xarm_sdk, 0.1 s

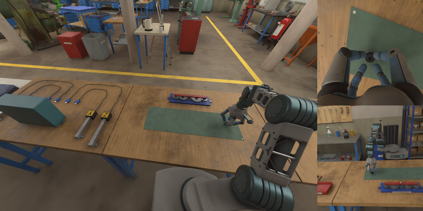R 503 -294 39, 0 0 -100, 52 86 0, 35, tips 0 -29 156, 26 0 156, 0 26 156, -26 0 156. Base. Camera 19 169 697, 67 5 -74, 7 -100 0
arm.set_servo_cartesian([503.2, -293.9, 39.1, 179.9, 0.1, 149.0])
arm.set_gripper_position(188)
arm.move_thumb(0.0, -28.5, 156.3)
arm.move_index(26.2, 0.0, 155.9)
arm.move_middle(0.0, 25.9, 155.7)
arm.move_ring(-26.5, 0.0, 155.9)
base.move(0.0, 0.0, 0.0)

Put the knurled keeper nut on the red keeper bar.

arm.set_servo_cartesian([503.2, -293.9, 25.9, 179.8, 0.3, 149.0])
arm.set_gripper_position(218)
arm.move_thumb(0.0, -29.8, 157.1)
arm.move_index(30.8, 0.0, 157.6)
arm.move_middle(0.0, 30.2, 157.5)
arm.move_ring(-30.9, 0.0, 157.7)
